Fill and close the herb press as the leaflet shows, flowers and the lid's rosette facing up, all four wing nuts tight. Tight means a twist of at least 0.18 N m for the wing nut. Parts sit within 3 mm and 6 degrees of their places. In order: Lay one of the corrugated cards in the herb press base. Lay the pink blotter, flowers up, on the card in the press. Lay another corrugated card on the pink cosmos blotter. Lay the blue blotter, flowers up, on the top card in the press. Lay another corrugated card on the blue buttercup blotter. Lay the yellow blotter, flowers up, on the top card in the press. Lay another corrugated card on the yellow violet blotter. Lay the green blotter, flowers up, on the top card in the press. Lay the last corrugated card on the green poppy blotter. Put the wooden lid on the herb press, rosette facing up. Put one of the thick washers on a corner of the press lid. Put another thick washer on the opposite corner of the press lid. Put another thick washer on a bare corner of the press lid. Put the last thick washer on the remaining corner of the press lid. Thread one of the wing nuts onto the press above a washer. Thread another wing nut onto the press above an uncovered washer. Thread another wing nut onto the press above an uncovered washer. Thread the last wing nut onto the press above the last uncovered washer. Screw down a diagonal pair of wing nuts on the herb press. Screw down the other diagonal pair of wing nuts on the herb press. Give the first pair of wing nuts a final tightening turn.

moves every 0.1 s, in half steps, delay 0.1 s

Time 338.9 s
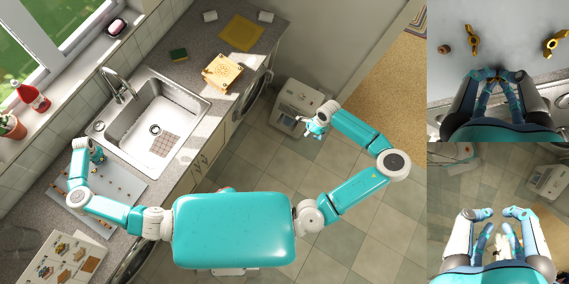C569 R603801379500600500584500554026t500480623i520500623m500520623r480500623e640727320 L345852362501600500400501510011t500511624i513500624m500487624r488500624e365777296

Lt500490494i487500493m500514492r514500492
Lt500484492i480500487m500522487r521500487
Lt500483490i477500485m500524484r523500484
Lt500485491m500525484r522500486
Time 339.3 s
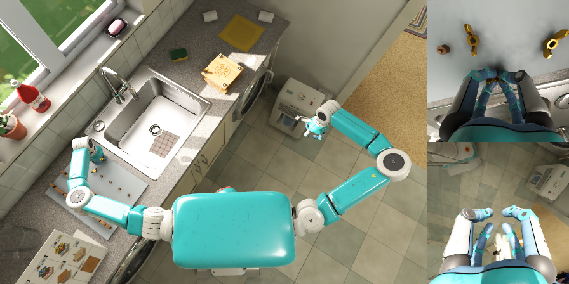C569 R603801379500600500584500554026t500480623i520500623m500520623r480500623e640727320 L345853362501600500400501510009t500509623i512500623m500487623r490500623e365777296

Lm500524485r520500487
hold
hold
L501480498
L504456500
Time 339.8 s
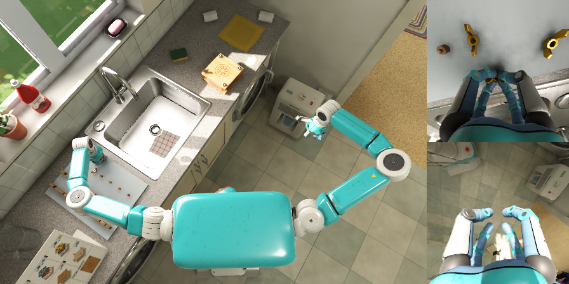C569 R603801379500600500584500554026t500480623i520500623m500520623r480500623e640727320 L345852362501600500400501510008t500509623i512500623m500488623r491500622e365777296

L515428506501496503500
L531410514500490500500
L552406526500484500500
L568410534500482500500
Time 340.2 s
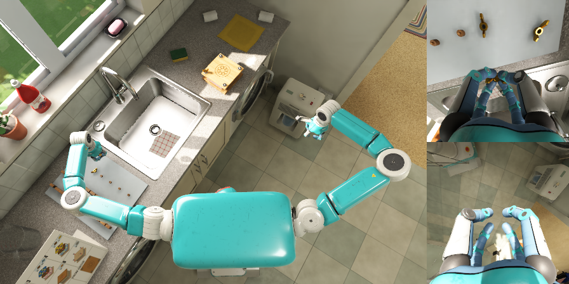C569 R603801379500600500584500554026t500480623i520500623m500520623r480500623e640727320 L348839364500600500400500506008t500509623i512500623m500488623r491500622e364770295

L576414536500480500500
L577414535500478500500i477499485r519499488
L577414535501478498500i477499485m501524485r519499488
L576414536501478498500i477499485m501524485r519499488
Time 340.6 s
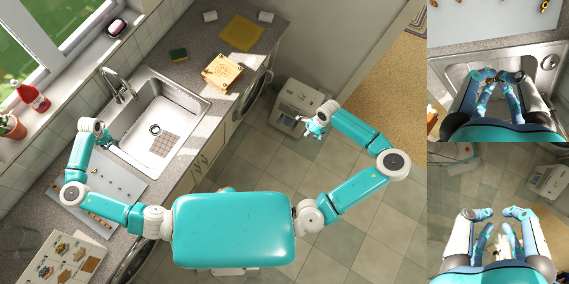C569 R603801379500600500584500554026t500480623i520500623m500520623r480500623e640727320 L366818373500600500401500489008t500509623i512500623m500488623r491500622e365765299

L575414538500478500500i477499485m501524485r519499488
L576414536500480500500i477499485m501524485r519499488
L576414536500480500500i477498485m501524485r519498488
L576414536501478498500i477498485m501524485r519498488e532458558
